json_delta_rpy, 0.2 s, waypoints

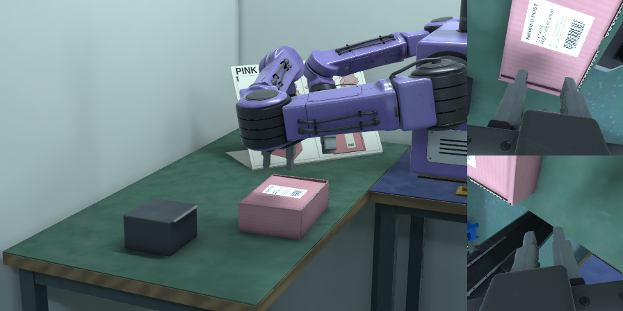R 398 -237 122, -27 45 -85, 42 -74 -53, 20. L 437 15 148, 3 -1 -100, -99 -14 -3, 40. Base. Camera -121 1537 632, 38 -88 -28, -92 -40 -1

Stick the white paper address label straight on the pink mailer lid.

{"right": {"position": {"x": 0.9, "y": 0.3, "z": -0.4}, "rotation": {"roll": -0.1, "pitch": -0.3, "yaw": 0.5}}, "left": {"position": {"x": -0.7, "y": 51.4, "z": 29.7}, "rotation": {"roll": 0.1, "pitch": 1.5, "yaw": 7.0}, "grip": 0.57}, "base": {"forward": -0.3, "left": 0.0, "turn_left": 0.0}}
